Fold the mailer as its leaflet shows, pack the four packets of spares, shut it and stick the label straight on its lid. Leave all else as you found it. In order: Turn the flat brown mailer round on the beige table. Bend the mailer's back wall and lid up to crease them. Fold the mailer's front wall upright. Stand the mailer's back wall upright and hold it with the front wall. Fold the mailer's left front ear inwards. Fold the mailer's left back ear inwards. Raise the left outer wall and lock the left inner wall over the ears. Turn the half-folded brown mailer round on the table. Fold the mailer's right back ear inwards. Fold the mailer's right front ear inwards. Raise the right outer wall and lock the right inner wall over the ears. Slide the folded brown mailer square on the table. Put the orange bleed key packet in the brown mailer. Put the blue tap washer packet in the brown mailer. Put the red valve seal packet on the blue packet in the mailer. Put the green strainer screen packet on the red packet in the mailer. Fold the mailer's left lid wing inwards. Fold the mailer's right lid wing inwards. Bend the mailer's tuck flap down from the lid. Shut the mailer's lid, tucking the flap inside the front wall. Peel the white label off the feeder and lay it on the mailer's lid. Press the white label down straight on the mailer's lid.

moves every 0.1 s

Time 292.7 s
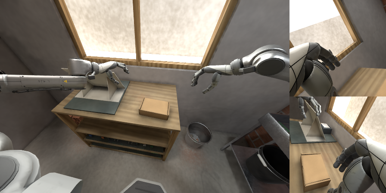C543 R574571352471596496443486581045t513518634i525579636m506579635r489581632e653536261 L466575386551583523438554443075t511495634i525404636m507404635r489403631e366532299 E510543

Rt500501500i501500500m501500500 L459475518510512490500
Rt500503500i500501500 L459475517510512490500
Rt500506500i500498500m500499500 L459475516510512490500
Rt500501500i500501500m500501500 L458475517510512490500
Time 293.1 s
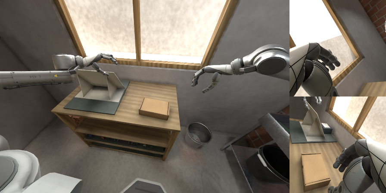C543 R574571352471596495443486581041t514521634i525578635m507579635r489581632e653535261 L451566392564573525438568460075t511495634i525404636m507404635r489403631e364530296 E510543

Rt500501500 L459475517511512490500
Rm500501500 L460475518511513490500
L462476517509512491500
L476484511506508494500
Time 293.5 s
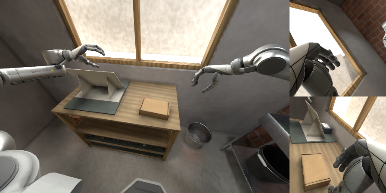C543 R574571352471596495443486581041t514522634i525580635m507580635r489581632e653535261 L433554400578559522444581484075t511495634i525404636m507404635r489403631e367534302 E510543

L492493504
hold
hold
hold
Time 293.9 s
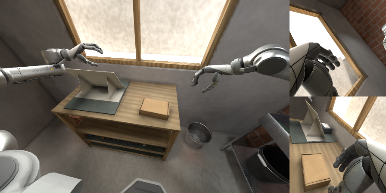C543 R574571351471596495443486581041t514522634i525580635m507580635r489581632e653535261 L432554400579557522444582485075t511495634i525404636m507404635r489403632e368535304 E510543

hold
L502500500
R502500500 L503500500
hold
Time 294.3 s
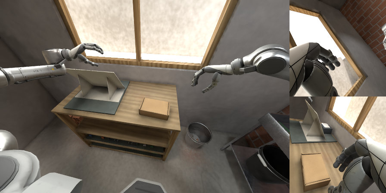C543 R574571352471596495443486581041t514522634i525580635m507580635r489581632e653535261 L433554401579557522445582485075t511495634i525404636m507404635r489403631e369535304 E510543

R501499499
R500499498
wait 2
Lt500502500i499497500m499507498r500502500
Lt499507500i496492500m498528488r499520495
